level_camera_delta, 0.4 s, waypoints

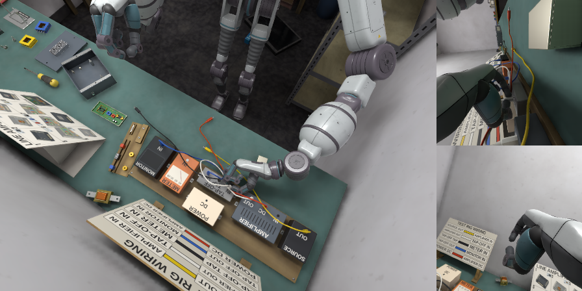R -211 417 363, 4 73 -68, -36 -63 -69, 5, tips 24 40 133, 26 77 135, 9 54 93. L 60 791 108, -60 48 -64, 76 9 -65, 0, tips 19 -46 133, 30 -69 136, 9 -56 79. Base. Camera 1650, 2 94 33, 100 -3 0

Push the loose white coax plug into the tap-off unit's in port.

R500500499500500500501t500500500i500501500m500500499 L503503501500500500500t507488495i500512493m500500500
